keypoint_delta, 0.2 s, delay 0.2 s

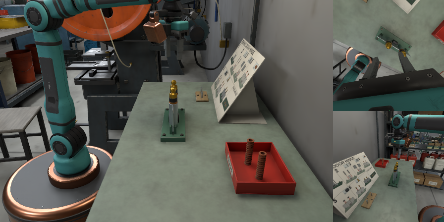R 21 223 973, 0 100 0, 66 0 -75, 55. Camera 498, -1 42 91, 100 2 0

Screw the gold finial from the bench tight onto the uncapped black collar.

done
